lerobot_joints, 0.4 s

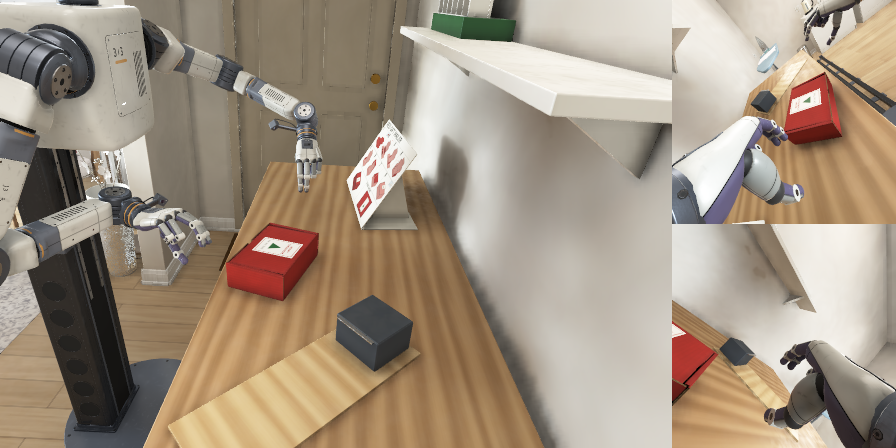R joints -20 28 -67 121 88 96 -95, 277 -149 980, 63 -38 -67, 65 -21 73, 70, tips 15 4 124, 24 89 126, 6 89 125, -10 40 66, -21 39 60. L joints 49 63 -70 92 120 -53 -78, 486 257 981, 3 -17 -99, -13 98 -17, 70, tips 15 -4 124, 24 -89 125, 6 -89 125, -10 -40 67, -22 -39 59. Torso joints 857. Camera 574 -954 1485, 2 89 -46, 100 1 6
{"right_j1.pos": -19.5, "right_j2.pos": 27.7, "right_j3.pos": -67.4, "right_j4.pos": 121.4, "right_j5.pos": 87.7, "right_j6.pos": 95.6, "right_j7.pos": -94.8, "right_grip.pos": 73, "right_thumb_x.pos": 15.0, "right_thumb_y.pos": 4.4, "right_thumb_z.pos": 124.2, "right_index_x.pos": 23.8, "right_index_y.pos": 89.4, "right_index_z.pos": 125.6, "right_middle_x.pos": 5.9, "right_middle_y.pos": 89.4, "right_middle_z.pos": 125.4, "right_ring_x.pos": -9.8, "right_ring_y.pos": 40.2, "right_ring_z.pos": 65.9, "right_little_x.pos": -21.0, "right_little_y.pos": 39.3, "right_little_z.pos": 59.7, "left_j1.pos": 49.4, "left_j2.pos": 63.2, "left_j3.pos": -70.2, "left_j4.pos": 91.6, "left_j5.pos": 119.5, "left_j6.pos": -53.0, "left_j7.pos": -77.5, "left_grip.pos": 73, "left_thumb_x.pos": 15.1, "left_thumb_y.pos": -4.2, "left_thumb_z.pos": 124.4, "left_index_x.pos": 23.5, "left_index_y.pos": -89.3, "left_index_z.pos": 125.3, "left_middle_x.pos": 6.1, "left_middle_y.pos": -88.9, "left_middle_z.pos": 125.2, "left_ring_x.pos": -9.8, "left_ring_y.pos": -40.4, "left_ring_z.pos": 66.6, "left_little_x.pos": -21.5, "left_little_y.pos": -39.2, "left_little_z.pos": 59.4, "t1.pos": 857.2}

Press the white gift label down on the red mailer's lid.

{"done": true}
